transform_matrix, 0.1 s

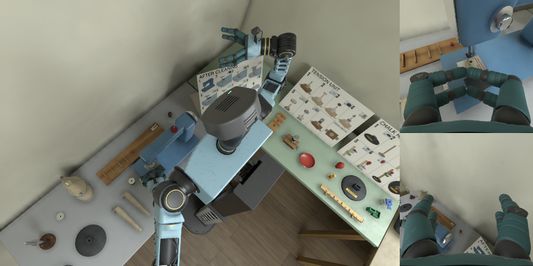R 303 -265 619, 78 56 -28, 61 -79 10, 112, tips 19 -66 131, 19 66 131, -19 66 131, -19 -66 131. L 259 181 99, 74 -33 -58, -41 -91 -1, 0, tips 19 7 109, 19 -6 109, -19 -7 109, -19 7 109. Base. Camera -2 308 1290, 18 -35 -92, -73 -68 12
right matrix: 0.168 0.606 0.777 0.303 0.246 -0.789 0.563 -0.265 0.955 0.096 -0.282 0.619; gripper: 0.112; thumb: 0.019 -0.066 0.131; index: 0.019 0.066 0.131; middle: -0.019 0.066 0.131; ring: -0.019 -0.066 0.131
left matrix: 0.528 -0.409 0.744 0.259 -0.243 -0.912 -0.330 0.181 0.814 -0.007 -0.581 0.099; gripper: 0.000; thumb: 0.019 0.007 0.109; index: 0.019 -0.006 0.109; middle: -0.019 -0.007 0.109; ring: -0.019 0.007 0.109
base: 0.000 0.000 0.000

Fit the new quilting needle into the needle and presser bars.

right matrix: 0.168 0.606 0.778 0.303 0.245 -0.790 0.563 -0.266 0.955 0.097 -0.281 0.619
left matrix: 0.502 -0.278 0.819 0.262 -0.153 -0.961 -0.232 0.168 0.851 -0.009 -0.525 0.098; thumb: 0.019 0.006 0.108; index: 0.019 -0.005 0.107; middle: -0.019 -0.006 0.108; ring: -0.019 0.006 0.108
